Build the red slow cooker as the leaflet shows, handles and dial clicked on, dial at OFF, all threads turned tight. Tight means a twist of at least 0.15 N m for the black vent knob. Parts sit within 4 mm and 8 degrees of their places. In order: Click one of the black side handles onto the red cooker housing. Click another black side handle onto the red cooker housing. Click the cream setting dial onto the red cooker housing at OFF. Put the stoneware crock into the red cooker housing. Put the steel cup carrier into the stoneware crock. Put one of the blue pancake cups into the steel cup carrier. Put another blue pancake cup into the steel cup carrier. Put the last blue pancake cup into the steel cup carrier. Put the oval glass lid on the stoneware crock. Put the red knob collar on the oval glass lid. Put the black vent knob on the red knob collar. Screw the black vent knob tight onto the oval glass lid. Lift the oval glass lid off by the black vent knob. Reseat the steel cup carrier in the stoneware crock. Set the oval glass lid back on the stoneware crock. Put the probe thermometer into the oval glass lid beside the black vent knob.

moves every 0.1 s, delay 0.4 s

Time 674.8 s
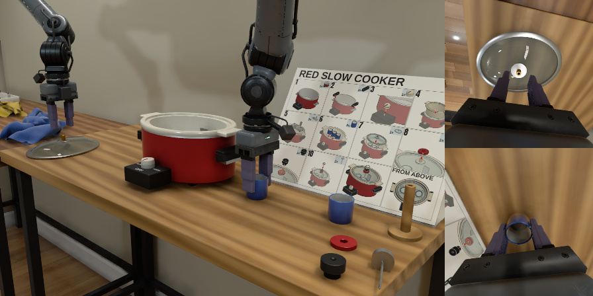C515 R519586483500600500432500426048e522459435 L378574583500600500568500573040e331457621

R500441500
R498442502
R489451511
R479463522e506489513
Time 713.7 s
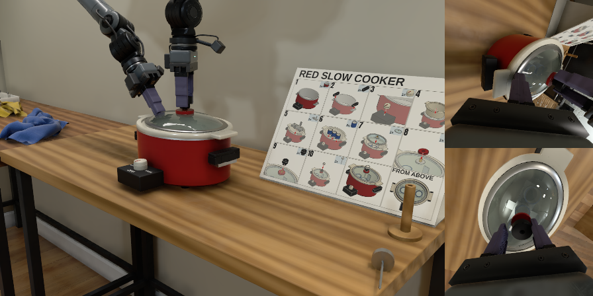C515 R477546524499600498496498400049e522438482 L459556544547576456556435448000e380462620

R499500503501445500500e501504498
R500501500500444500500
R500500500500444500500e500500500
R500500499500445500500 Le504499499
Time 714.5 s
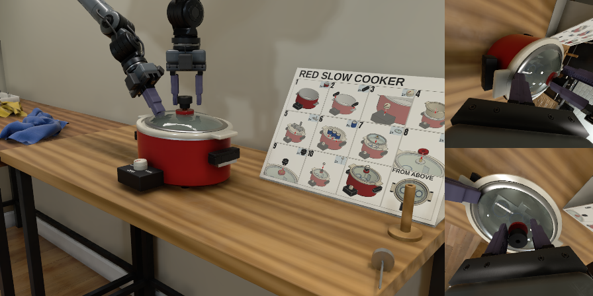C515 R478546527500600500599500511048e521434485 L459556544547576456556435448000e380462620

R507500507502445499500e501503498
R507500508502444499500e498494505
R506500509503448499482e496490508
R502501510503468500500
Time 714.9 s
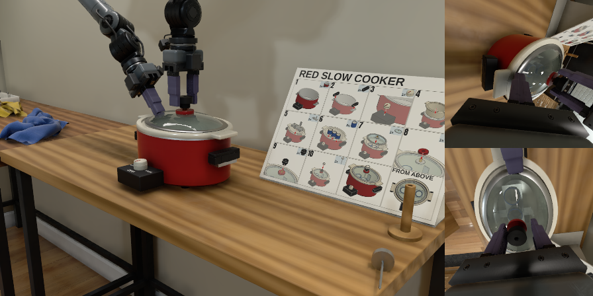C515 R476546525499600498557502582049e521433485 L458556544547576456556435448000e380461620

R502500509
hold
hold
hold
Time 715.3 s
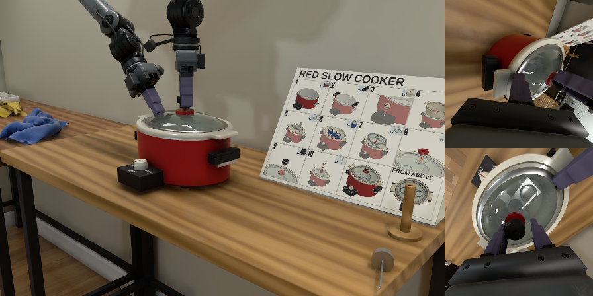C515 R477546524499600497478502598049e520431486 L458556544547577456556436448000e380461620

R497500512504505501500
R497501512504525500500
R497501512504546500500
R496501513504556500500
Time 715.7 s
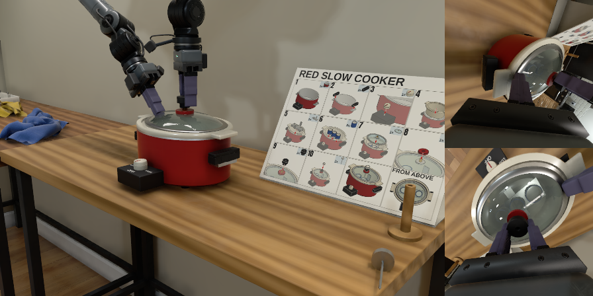C515 R479546523501600497468503595037e520431486 L458556545547577456556436448000e380461620

R496501515505559499500
R498501515504559499500e501513496
R500501515504558499500e500512497
R499502515504558499500e501510497
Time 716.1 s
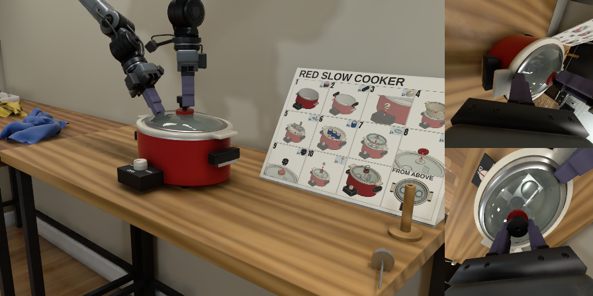C515 R479546523500600496502504600038e521433485 L458556545547577456556436448000e380461621

R499502514504558499500e501512496
R500501512503558499500e501512496
R501501511503558500500
R500501511503557500500
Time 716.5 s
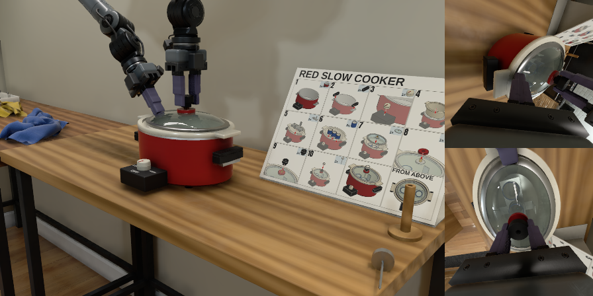C515 R478546523500600497577502563037e522438482 L458556544547577456556436448000e380461620

R500500511502558500500
R500500511502558500500e500509497
R500501511503557499500e500507498
R500501511503557499500
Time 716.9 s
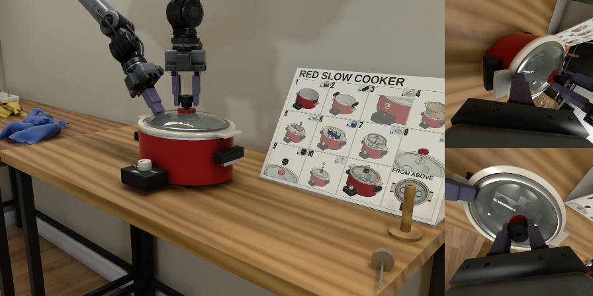C515 R478546524500600498598500482036e523442479 L458556544547576456556436448000e380461620

R499501511503558499500
R499501511503558499500e500504500
R499501511503557500500e499497504
R499501512503557500500e499501502
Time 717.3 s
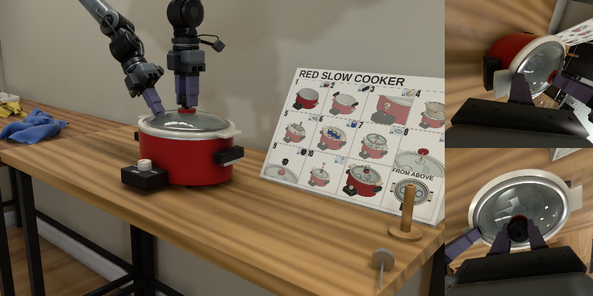C515 R478546524500600498551498414036e523446477 L458556544547577456556436448000e380461620

R499501512503558499500e499504502
R499501512503558499500e499498505
R499501512503558500500e499500503
R500501513503558500500e499505500
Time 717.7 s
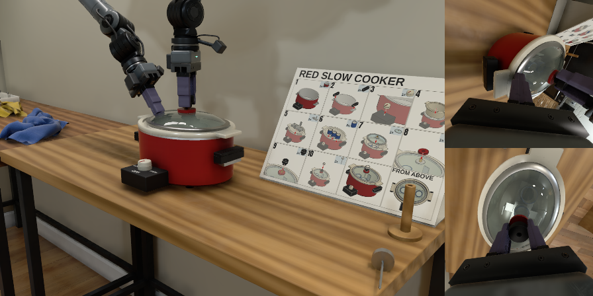C515 R478547523500600498468498405036e523448476 L458556544547577456556436448000e380461620

R500501513503557500500e499499503
R500501513503558500500e499498504
R500501512503554500511e499505500
R500501512503534500500
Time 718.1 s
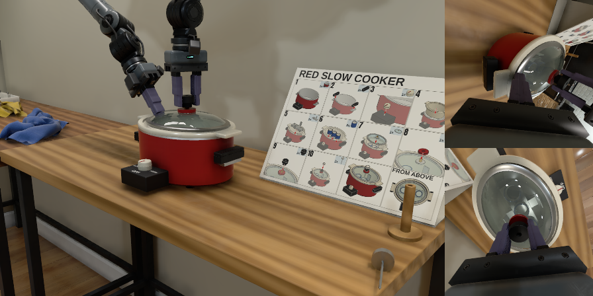C515 R478547523500600498407500463036e523448476 L458556544547577456556436448000e380461620

hold
hold
hold
R498500501
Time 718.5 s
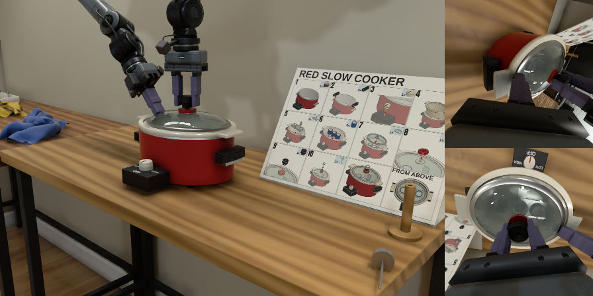C515 R478547523500600498410501543036e523448476 L458556544547576456556436448000e380461620

hold
R498500501500501500500
hold
hold
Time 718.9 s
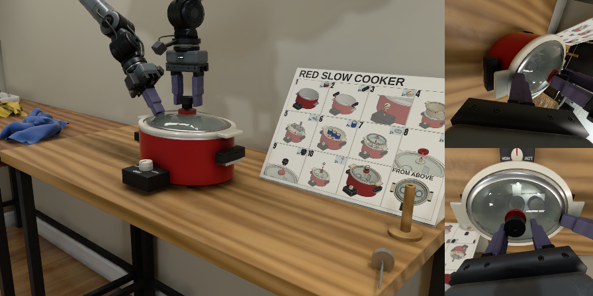C515 R478547526500600500415501552048e523449477 L458556544547576455556435448000e381461620

R500500500500500500500
hold
hold
hold
R499500500500500500513 L501499500
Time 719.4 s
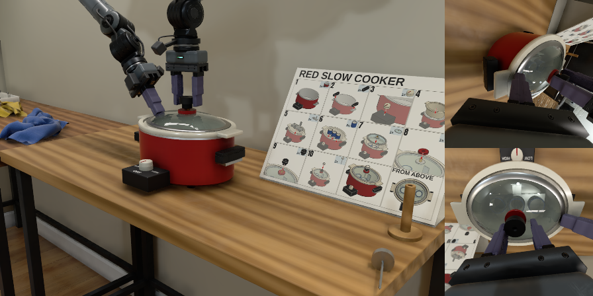C515 R478547526501600499415501552048e523449477 L458556544547576455556435448000e381461620

L500495500
R499500498500501501500 L500494500
R498500495
R499500493500501500500
R500500493
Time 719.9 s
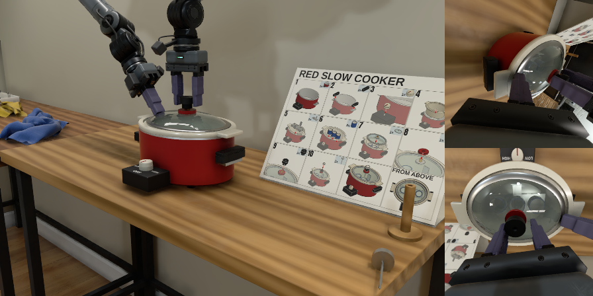C515 R478547526501600499415501552047e523449477 L458556544547577456556436448000e381461620

hold
R500501499
R499501500500500500487
hold
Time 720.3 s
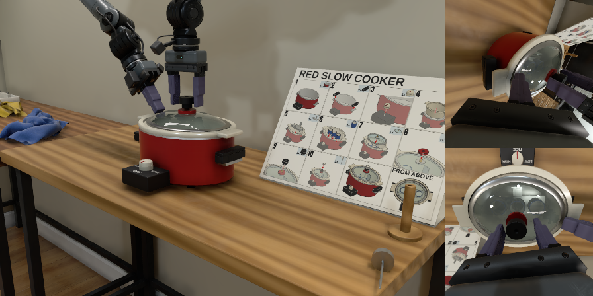C515 R478547524500600499415500553060e523449475 L458554544547577456556436448000e380460621

R500500500
hold
hold
hold
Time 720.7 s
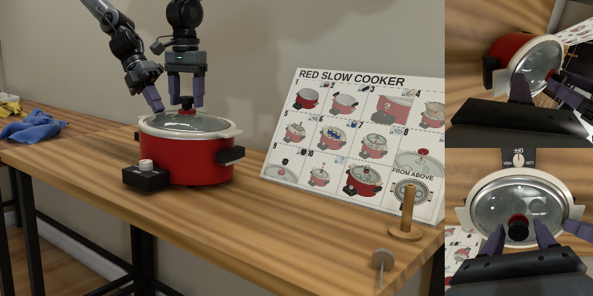C515 R478547523500600500415501553060e523449475 L458554544547577456556436448000e380460621

hold
hold
L501497494
L501494490
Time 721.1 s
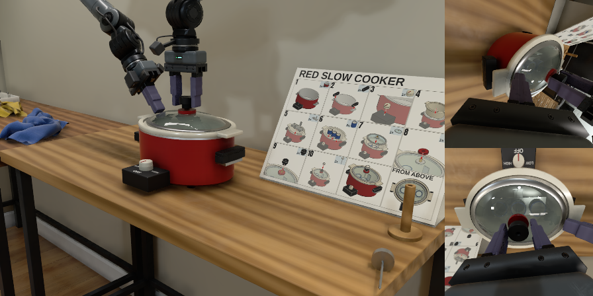C515 R478547523500600499415501553047e523449475 L458554544547577456556436448000e380460621

L500500492
L500508498
L499510500
L499508500
hold
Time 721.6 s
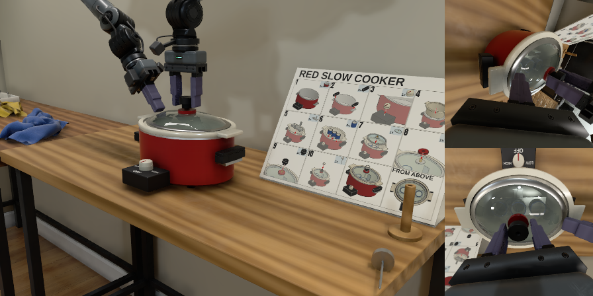C515 R478547523500600499415501553047e523449475 L459553542547576456556436448000e381460620

L499506500
hold
hold
R500500500500476500500
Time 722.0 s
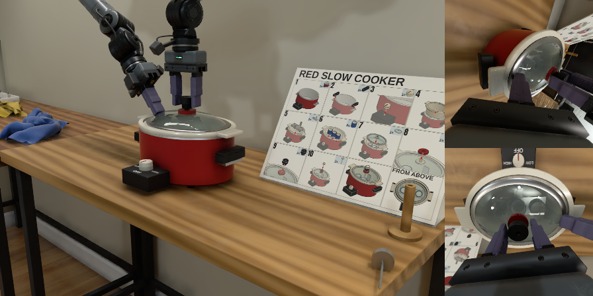C515 R478547524500600500415500553047e523449475 L459555541547576456556435448000e382462620

R500500500500452500500
R500499500500445500500e501491503
R500500499500445500500
R500500499500445500500e500488505
R500500499500444500500
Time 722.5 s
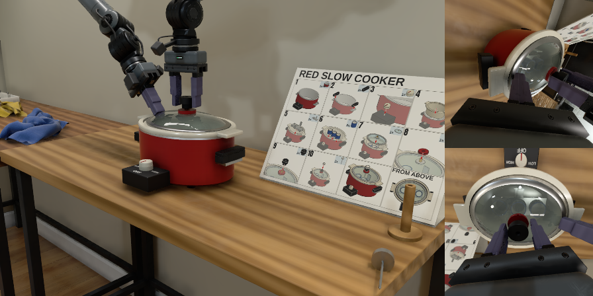C515 R478547524500600500408500540047e523449475 L459555541547576455555435448000e381462620

R500499500500444500500
R499500499500444500500
R500500500500444500500e499491505
R500500500500444500500
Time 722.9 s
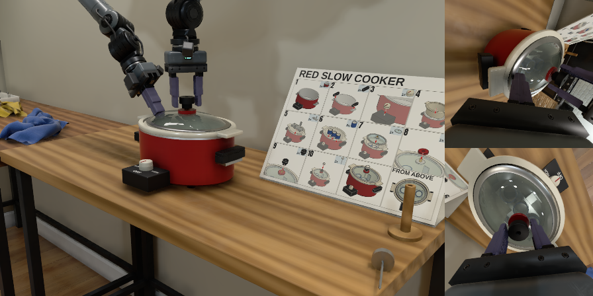C515 R478547524500600500409500458047e523445477 L459555541547576455555435448000e381462620

R500500499500445500500e498488506
R500500499500445500500
R500500500500444500500
R500500499500444500500
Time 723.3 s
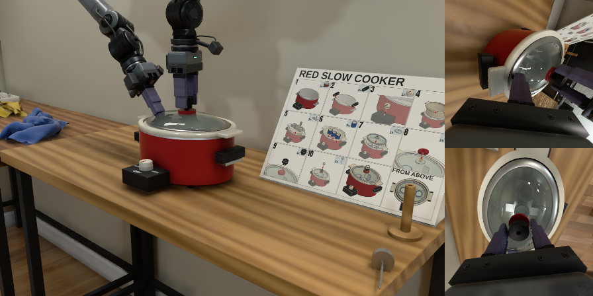C515 R478547524500600500473500404047e523441478 L459555541547576455555435448000e381462620

R500499500500444500500e497488508
R500500500500445500500e498494506
R500500500500445500500e500501501
R500500499500445500500
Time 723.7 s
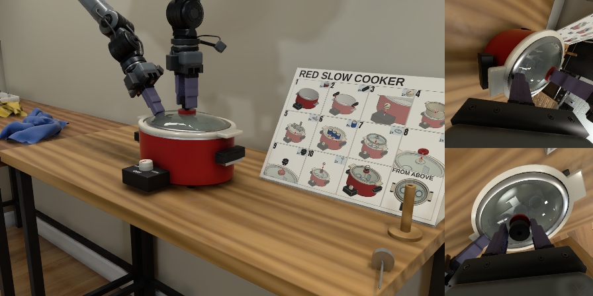C515 R478547524500600500555500417047e522437481 L459555541547576455555435448000e381462620

R500500499500444500500e500499500
R500500500500444500500e500502500
R500500499500445500500
R500500500500444500500e501502498
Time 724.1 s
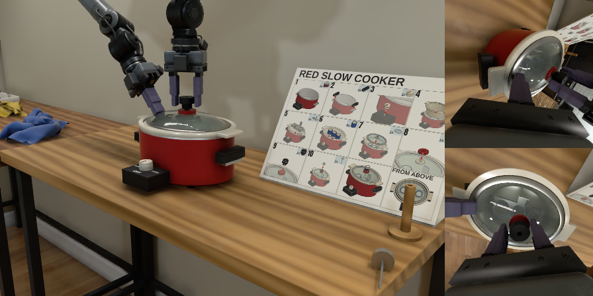C515 R478547524500600500599500487047e522434482 L459555541547576455555435448000e381462620

R500500500500444500500
R500500499500444500500
R500500499500444500500
R500500499500449500484
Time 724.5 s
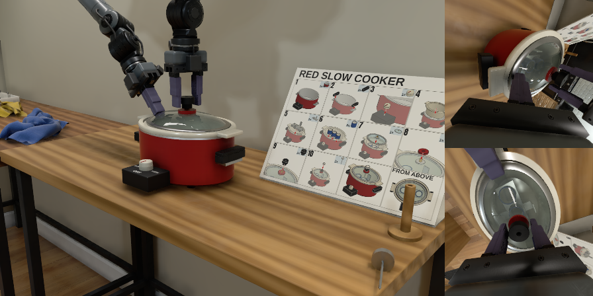C515 R478547524500600500575500566047e522434483 L459555541547576455555435448000e381463620

R500500500500469500500
R500500500500489500500
hold
hold
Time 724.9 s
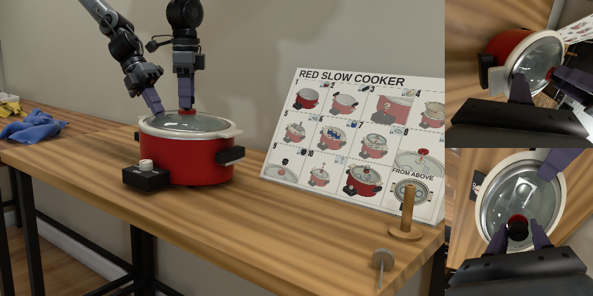C515 R478547524500600500498500600047e521432484 L459555541547576455555435448000e381462620

hold
R499500501500504500500
R499500501500524500500
R499500501500546500500
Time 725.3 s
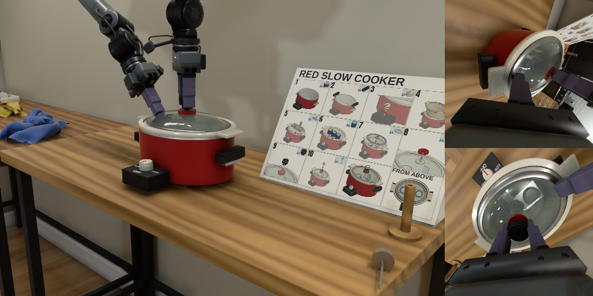C515 R478547523500600500470500595036e521431485 L459555541547576455555435448000e381462620

R499500501500555500500e503509494 Le503503498
R499500500500556500500
R499500500500557500500
R499500500500557500500
